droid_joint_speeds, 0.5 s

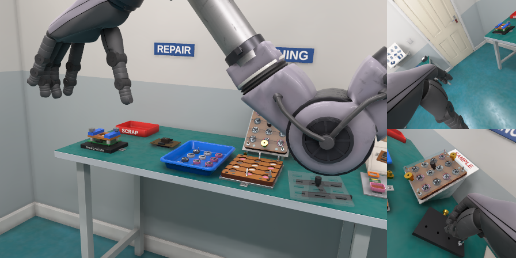R joints -43 53 101 -10 -51 105, 274 -604 85, 7 -10 -99, 52 -84 12, 0, tips 15 41 124, 21 55 125, 5 54 125, -11 40 64, -27 38 58. L joints 34 -2 107 -2 -103 -1, 579 257 347, 0 0 -100, -100 0 0, 96, tips 15 12 123, 26 -105 124, 5 -106 125, -16 -106 122, -40 -102 103. Torso joints 552. Base. Camera 254 634 421, 38 -89 -25, -91 -41 4

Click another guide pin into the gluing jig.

[0.54, -0.57, 0.08, 0.03, 0.07, -1.20, 1.00, 0.000, 0.000, 0.000, 0.000, 0.000, 0.000, 0.000, 0.000, 0.000, 0.000, 0.000, 0.000, 0.000, 0.000, 0.000, 0.00, -0.01, 0.00, 0.00, 0.00, 0.00, 0.00, 0.000, 0.000, 0.000, 0.000, 0.000, 0.000, 0.000, 0.000, 0.000, 0.000, 0.000, 0.000, 0.000, 0.000, 0.000, 0.000, 0.000, 0.000, 0.000]
